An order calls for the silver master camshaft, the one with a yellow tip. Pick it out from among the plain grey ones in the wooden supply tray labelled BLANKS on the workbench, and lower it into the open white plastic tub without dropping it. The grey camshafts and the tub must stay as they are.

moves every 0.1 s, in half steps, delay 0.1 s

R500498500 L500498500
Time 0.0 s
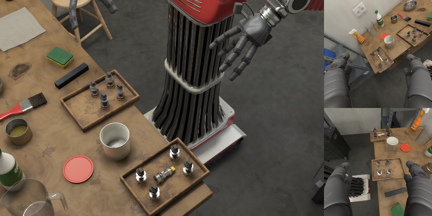C553 R440722512540568439416500445126t518426647i518574647m482574647r482426647e420733612 L540692435433567468494538592126t518574647i518426647m482426647r482574647e651676485

L497504499t500496500i500504500m500504500r500496500
L493512494502496499500t500493500i500508500m500508500r500492500
L485532484508492499500t500490500i500510500m500510500r500490500
L473552476512490497500t500489500i500510500m500510500r500490500
L462576464514484498500t500491500i500510500m500510500r500490500
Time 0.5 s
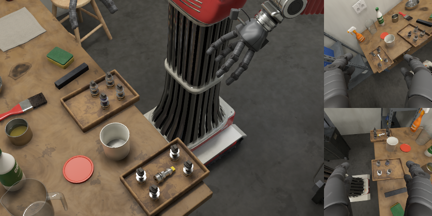C553 R440722512540568439416500445126t518426647i518574647m482574647r482426647e420733612 L537697433434568468491535593114t518565647i518435647m482435647r482565647e650675483

L452596455518480497500t500493500i500511500m500511500r500489500
L448606450520476496500t500495500i500511500m500511500r500489500
L445610449519474494500t500495500i500511500m500511500r500489500
L444612447517472495500t500494500i500511500m500511500r500489500
L442610448518472497500t500493500i500511500m500511500r500489500
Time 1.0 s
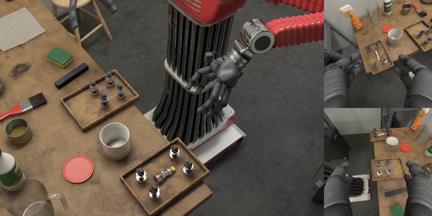C553 R440722512540568439416500445126t518426647i518574647m482574647r482426647e420733612 L525724421443576468474520594087t518554647i518451647m482451647r482549647e639676465

L443608445518474497500t500492500i500512500m500512500r500488500
L443608443517474495500t500491500i500512500m500512500r500488500
L443606445516472496500t500491500i500512500m500512500r500488500
L442604446516472496500t500491500i500505500m500505500r500495500
L445594449514474497500t500491500i500505500m500505500r500495500
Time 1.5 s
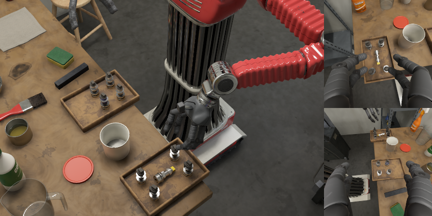C553 R440723512540568439416500445126t518426647i518574647m482574647r482426647e420733612 L510752407453583469452506588057t518541647i518468647m482468647r482532647e619692447

L452580455511478496500t500491500e425552470
L465556467507484497500t500495500e442534480
L478532478504490499500t500495500e463522489
R503496503 L492516490502494499500t500496499i500506499m500506499r500494499
L497504497t500497500i500500499m500500499r500500499
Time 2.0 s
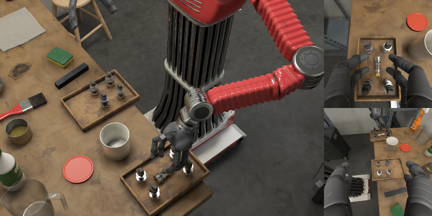C553 R440723512540568439416500445126t518426647i518574647m482574647r482426647e420733612 L501769398460587470440500580044t518531647i518471647m482471647r482529647e602704440

Lt500499500i500499500m500499500r500501500
hold
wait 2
L502496499
L503494501
L503492501
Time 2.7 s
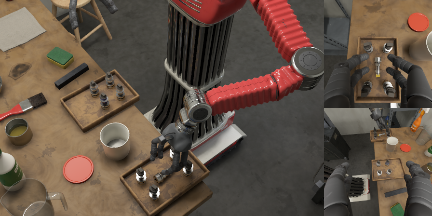C553 R440722512541568439416500445126t518426647i518574647m482574647r482426647e420733612 L500769397460587470440500580042t518529647i518471647m482471647r482529647e601705439

L503494501
hold
hold
L500506500505500496500
L500516500509498490500
L497532499517498478500
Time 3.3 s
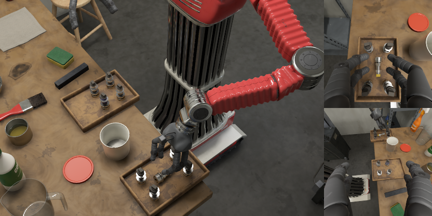C553 R440722512540568439416500445126t518426647i518574647m482574647r482426647e420733612 L501769397461587470440500580042t518529647i518471647m482471647r482529647e601705439

L497546497524500469500
L495560498527500465500
L496564500523500467500
L498558501515500479500
L501546502507500491500t500498500i500502500m500502500r500498500
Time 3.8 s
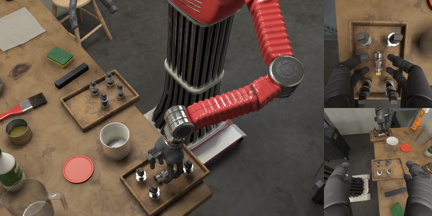C553 R440723512540568439416500445126t518426647i518574647m482574647r482426647e420733612 L500783397484598489439499579042t518529647i518471647m482471647r482529647e584712437

L503530501t500495500i500505500m500505500r500495500
L501520502t500495500i500505500m500505500r500495500
L501510502t500495500i500505500m500505500r500495500
Lt500495500i500505500m500505500r500495500
Lt500495500i500505500m500505500r500495500
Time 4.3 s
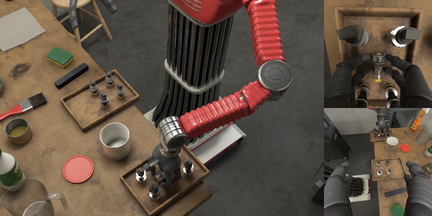C553 R440722512540568439416500445126t518426647i518574647m482574647r482426647e420733612 L500791397489599492439499579032t518524647i518476647m482476647r482524647e579715437

L502496499t500495500i500505500m500505500r500495500
Lt500500499i500501500m500505500r500495500
Lm500505500r500500499
Lm500505500r500501500
Lt500498500i500503499m500502499r500497499
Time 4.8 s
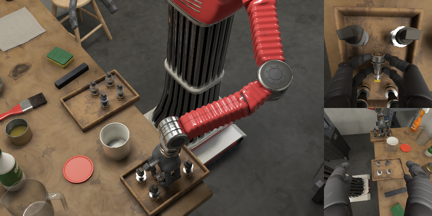C553 R440722512541568439416500445126t518426647i518574647m482574647r482426647e420733612 L500791397488599492439499579027t518522647i518478647m482482647r482519647e579715437

Lt500493499i500510497m500507497r500489497
Lt500488496i500517494m500513494r500482494
Lt500486495i500520493m500516493r500481493
Li500519493r500487495
Lt500491497i500513496m500510497r500494498
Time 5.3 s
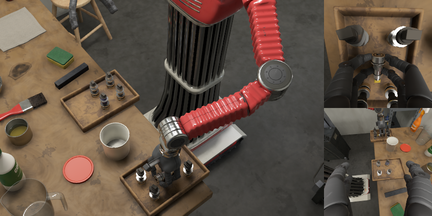C553 R440722512541568439416500445126t518426647i518574647m482574647r482426647e420733612 L500792397488599492439499579024t518520646i518480646m482486646r482513645e579716437

Lm500509497
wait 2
Le496486495
hold
L501494502e498480494
L503486501e500482496
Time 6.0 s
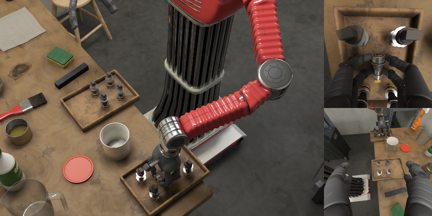C553 R440722512540568439416500445126t518426647i518574647m482574647r482426647e420733612 L500791397488599492439500579024t518520646i518480647m482486646r482514645e579714436

L503468501
L501446504499498507500
L500424506499492518500t500490496i500514495m500510496
L502416514501482540500t500488496i500516494m500512495r500491497
L500418526506470562500t500487495i500518493m500514494r500489496
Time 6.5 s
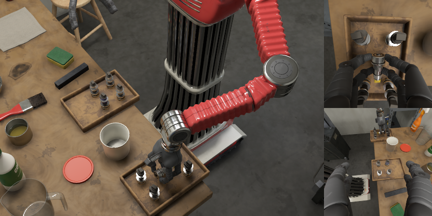C553 R440723512541568439416500445126t518426647i518574647m482574647r482426647e420733613 L500782397483598491437497578024t518520646i518480647m482486646r482514645e584708436

L496432538514462572500t501486495i500519493m500515494
L491444547524456575500
L485460554535456570500m500514494
L483470554542456567500
L483480554550456564500
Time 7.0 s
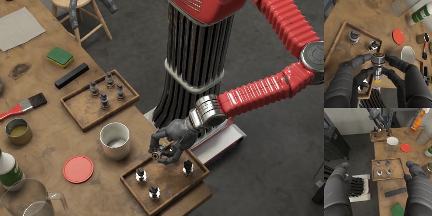C553 R440722512541568439416500445126t518426647i518574647m482574647r482426647e420733612 L496766407435575489431448550023t519520646i518480646m482486646r482514646e609701442

L484488552549458558500
L489492541541468544500
L490496534532480530500
L493496525524486523500e497502497
L493498525522486522500e495504498
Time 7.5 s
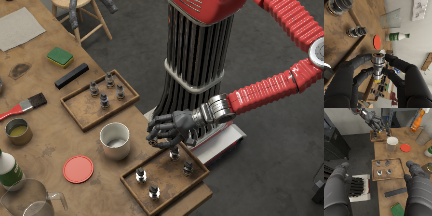C553 R440722512541568439416500445126t518426647i518574647m482574647r482426647e420733612 L492762418412544486455411504023t519520646i518480646m482486646r482514646e615700445

L493496520522484522500e495506498
L491502532533480528500
L486502540546472540500
L484508545557466546500
L483512548562462548500
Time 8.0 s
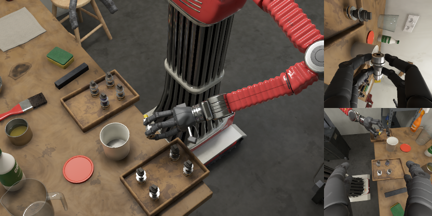C553 R440722512540568439416500445126t518426647i518574647m482574647r482426647e420733612 L489763425406526480480406472023t519520646i518480646m482486646r482514645e613703445

L484514545563462550500
L484518545563460550500
L484520541561460549500
L484526541562458548500
L483532539561454551500
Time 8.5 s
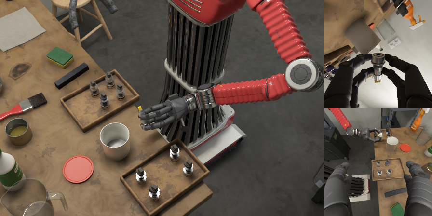C553 R440722512540568439416500445126t518426647i518574647m482574647r482426647e420733612 L485767435411503455534438429023t519520646i518480646m482486646r482514645e604720445

L484540536558450548500
L488548529549452543500
L492554518537458533500
L496550510522470522500e454562540
L498540505510486509500
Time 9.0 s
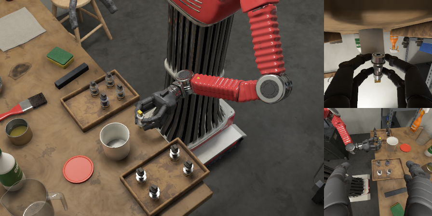C553 R440722512540568439416500445126t518426647i518574647m482574647r482426647e420733612 L482779442435500424576494436023t519520646i518480646m482486645r482514646e589747456

L500520500
hold
L501498502500500500500
hold
hold
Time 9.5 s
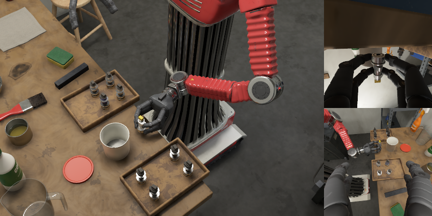C553 R440722512540568439416500445126t518426647i518574647m482574647r482426647e420733612 L482785442440501420580500440023t519520646i518480646m482486645r482514646e586751459

hold
L503504501502500499500
L503514501
L503522501504500499500
L503524501504500499500
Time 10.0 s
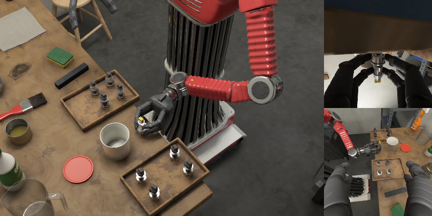C553 R440722512540568439416500445126t518426647i518574647m482574647r482426647e420733612 L482787442441502420580500441023t519520646i518480646m482486645r482514646e585752459

L503520501
L501514502t500489496i500514495m500510497r500492498
L500506500t500496499i500505499m500503499r500497499
Lt500501500i500499500m500499500r500501500
hold
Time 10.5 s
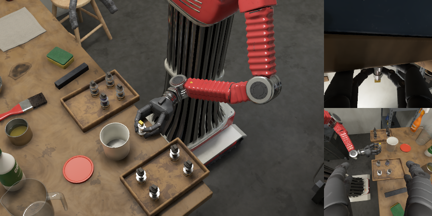C553 R440722512540568439416500445126t518426647i518574647m482574647r482426647e420733612 L482792442441504420580501441025t518521647i518480647m482486646r482514646e585753461

Lt500501500r500501500
Lt500501500i500499500m500499500r500501500
Lt500503500i500497500m500497500r500503500
Lt500505500i500495500m500496500r500505500
Lm500496500r500506500
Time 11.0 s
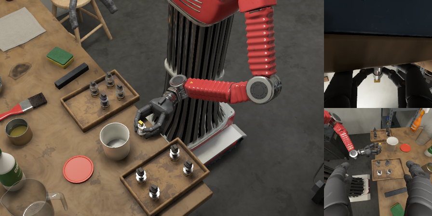C553 R440722512540568439416500445126t518426647i518574647m482574647r482426647e420733612 L482792442441504420580501441030t518524647i518478647m482483646r482516646e585753461

L503500501t501504500i500496500r500505500
Lm500499500
Lr500501500
Lm500501500r500498500
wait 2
L501498502t500503499i500497499m500494500r500505500
L501496502m500493500r500507500
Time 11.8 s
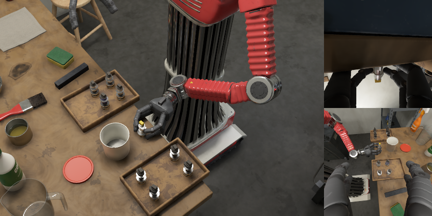C553 R440722512540568439416500445126t518426647i518574647m482574647r482426647e420733612 L482792442441504420580501441038t519527646i518473647m482481646r482521646e585753461

Lt500506500i500495500m500492501r500509501
L503496501t500505500i500497500m500494500
L508494510t500508500i500496500m500493500r500506500
L516490517502500499500t500508500i500497500m500493500r500505500
L519478525511500491500t500503501
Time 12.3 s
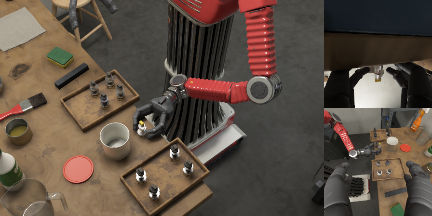C553 R440722512541568439416500445126t518426647i518574647m482574647r482426647e420733612 L483791443441504420580501441049t519534646i518469646m482471646r482530647e585753461

L519464527523500482500t500498501
L511456517534500473500t500495500e517460467
L501456504541502468500e505452459
L493454494545502467500t500498500e495448457
L492454490544502465500e488452460
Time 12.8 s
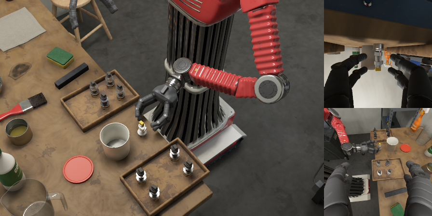C553 R440722512541568439416500445126t518426647i518574647m482574647r482426647e420733612 L486784447444532424580500441052t519534646i518467646m482466647r482533647e590746455

L490460487544502465500e482466471
L487466484544502465500e473474476
L482470477544502465500
L478472472545502467500t500498500i500501501m500502500r500498500
L483478479535502475500t500495500i500505501m500505500r500495500
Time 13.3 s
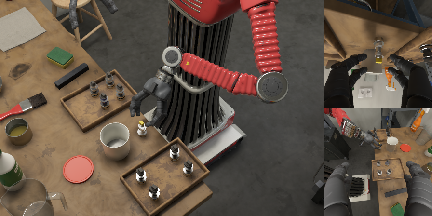C553 R440722512540568439416500445126t518426647i518574647m482574647r482426647e420733612 L483776444459573446579499439051t519534647i518467646m482466647r482533647e584736447

L490484487523502482500t500492500i500508500m500508500r500491500
L496492495513502490500i500510500m500510500r500494500
Lt500494499i500509498m500509498r500491498
Lt500499500i500501500m500501500r500499500
Lt500497500i500501500m500501500r500497500
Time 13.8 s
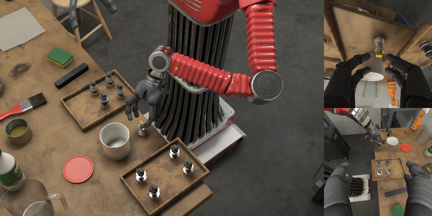C553 R440722512540568439416500445126t518426647i518574647m482574647r482426647e420733612 L480773441470588462578500438033t519526646i518476646m482476646r482525646e577732444

Lt500496499i500506499m500506499r500495499
Lt500487496i500520494m500519494r500481494
Lt500499500i500500501m500500501r500500501
L499504496501506497500t500498500i500502500m500502500r500497500
L495512493501512497500t500504502i500495503m500494503r500505503
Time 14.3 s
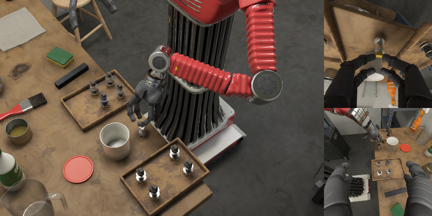C553 R440722512541568439416500445126t518426647i518574647m482574647r482426647e420733612 L480774441470588462578500438014t519517644i518487644m482486643r482514643e577732444

L494514490503516497500t500498501i500502501m500502501r500498501
L494514490503516497500
L495506493502510499500t500497501i500504501m500503501r500496501
L499502498t500496500i500504500m500504500r500496500
Lt500496500i500505500m500504500r500495500
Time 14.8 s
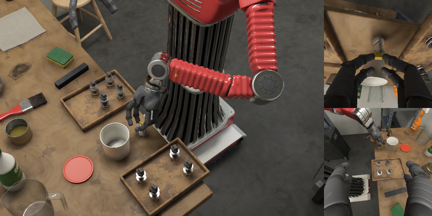C553 R440722512540568439416500445126t518426647i518574647m482574647r482426647e420733612 L479777439468589468571500429016t519517646i518485647m482485646r482515646e578732444

Lt500497500i500501500m500505500r500495500
Lt499500500m500505500r500495500
Lm500505500r500495500
Li500501499m500505500r500495500
Lm500505500r500496500
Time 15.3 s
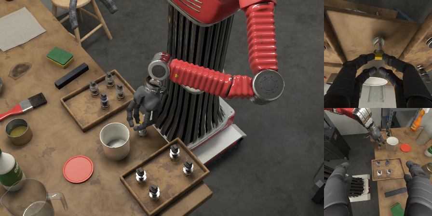C553 R440722512541568439416500445126t518426647i518574647m482574647r482426647e420733612 L479777439468589468571500429014t518516647i518486647m482491647r482508647e578732444

Lt500494498i500509497m500506497r500494497
Lt501485494i500521491m500517490r500482490
Lt501478490i500531483m500527482r500472482
Lt500477489i500532482m500528482r500471481
Li500532481m500528482
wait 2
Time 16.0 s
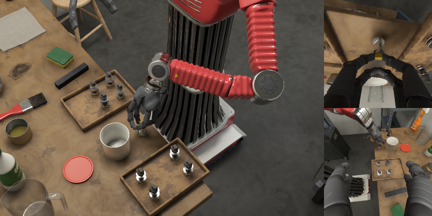C553 R440722512541568439416500445126t518426647i518574647m482574647r482426647e420733612 L479777439468589468571500429009t518513646i518488646m482495645r482505645e578732444

Li500532482
L501496502
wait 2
L501486502
L501476504
L501456502498500501500
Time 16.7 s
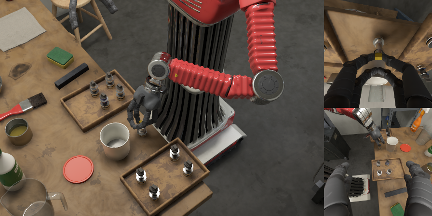C553 R440722512541568439416500445126t518426647i518574647m482574647r482426647e420733612 L479776439468589468571500429009t518514646i518488646m482495645r482505645e578732444

L503438501
L503418501497500503500
L501408502497500503500
L491402493495500504500
L475412482
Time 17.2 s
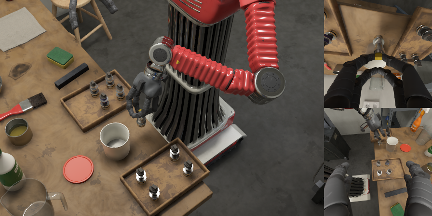C553 R440722512541568439416500445126t518426647i518574647m482574647r482426647e420733612 L479758439466587466571500429009t518514646i518488646m482495645r482505645e577727441

L453440463
L434470449504500499500
L436492448507500495500
L446496457506500493500
L465498473506500493500
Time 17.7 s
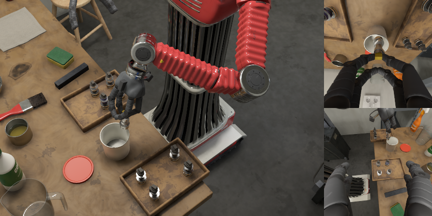C553 R440723512540568439416500445126t518426647i518574647m482574647r482426647e420733612 L465749428467589468571500429009t518514646i518488646m482495645r482505645e563722439

L479496485505500496500
L493496492
hold
hold
hold
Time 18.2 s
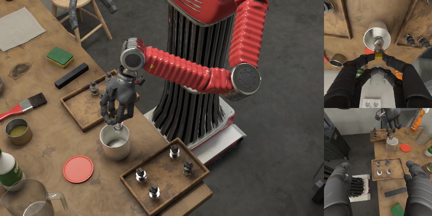C553 R440723512540568439416500445126t518426647i518574647m482574647r482426647e420733612 L461749425470591470571500429009t518514646i518488646m482495645r482505645e557721440

L498508501499500498500
L497524497
L491548495
L489566494502500499500
L489576494
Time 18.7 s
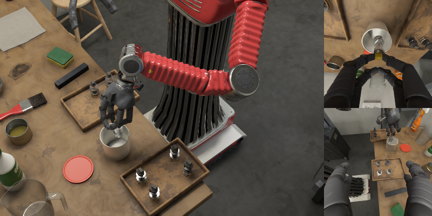C553 R440722512540568439416500445126t518426647i518574647m482574647r482426647e420733612 L460756424471591470571499429009t518514646i518488646m482495645r482505645e556723441

L491570493502500499500
L494560496
L498548501
L501534504
L503522501
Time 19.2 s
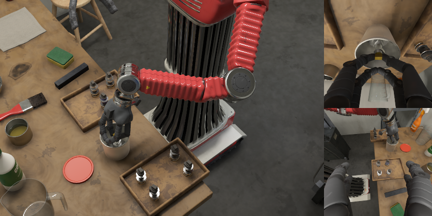C553 R440722512540568439416500445126t518426647i518574647m482574647r482426647e420733612 L458774422471591471571500429009t518514646i518488646m482495645r482505645e556730444

L502512499
L501510502
hold
hold
L503498501
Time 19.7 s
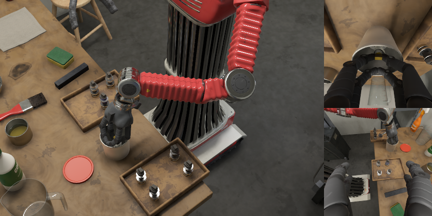C553 R440722512540568439416500445126t518426647i518574647m482574647r482426647e420733612 L458777422471591471571500429009t518514646i518488646m482495645r482505645e556731445

hold
Lt500483492i500525488m500522488r500478487
Lt500494498i500509497m500508497r500492497
Lt500501500i500500501m500499500r500501500
Li500499500
hold
Lt500500499i500500499m500500499r500500499
Lt500503499i500498499m500498499r500502499
Lt500505500i500496499m500497500r500504500
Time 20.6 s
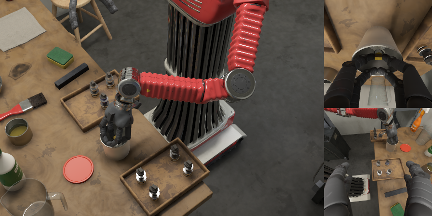C553 R440722512541568439416500445126t518426647i518574647m482574647r482426647e420733612 L458777422471591471571500429014t518516646i518486647m482492645r482507646e556731445

Lt500505500i500495499m500497500r500505500
Lt500505500i500494500
Li500493501r500505501
L503492501t500504501r500505501
L503480501t500506502i500490502m500494501r500510502
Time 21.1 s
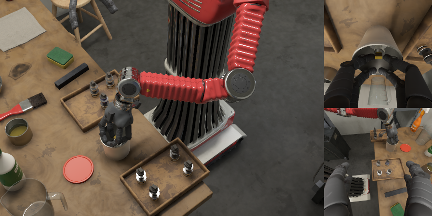C553 R440722512540568439416500445126t518426647i518574647m482574647r482426647e420733612 L458776422471591471571500429018t518519645i518485645m482490645r482509645e556731445

L501466502t501507501i500489501m500491501r500514501
L501456504498500501500t501503500i500491501m500491501r500511501
L507442508495500504500t500503500i500494500m500491501r500510501
L514430514491500510500t500505500i500496500m500490501r500507501
L528420526486500514500t500508500i500495500m500489500r500508500
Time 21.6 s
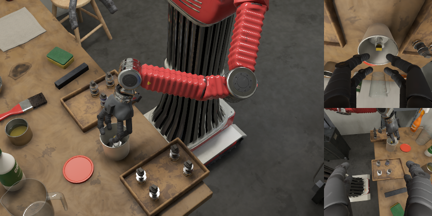C553 R440723512541568439416500445126t518426647i518574647m482574647r482426647e420733612 L458766423470590469571500429037t518526647i518472647m482479647r482524647e556729443

L539412538483500517500t500508500i500495500m500490500r500508500
L545418542483500516500t500504500
L540430540486500514500t500501500m500496500r500503500
L528452527491500510500t500499500
L517468517494500507500
